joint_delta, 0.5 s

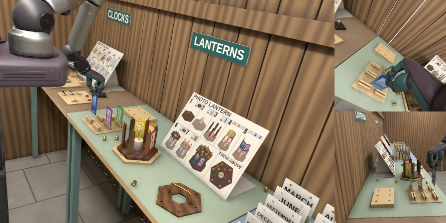R joints -34 61 25 120 53 -55 -21, 352 298 174, 6 1 -100, 99 13 6, 0, tips 16 40 124, 23 52 126, 8 52 125, -10 40 61, -19 36 58. Torso joints 976. Base. Camera -32 -948 646, 51 78 -37, 86 -48 16

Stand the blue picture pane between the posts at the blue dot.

R676376455667309543554500t503527487i497487495m497488494r500500500l501500500 B500500500
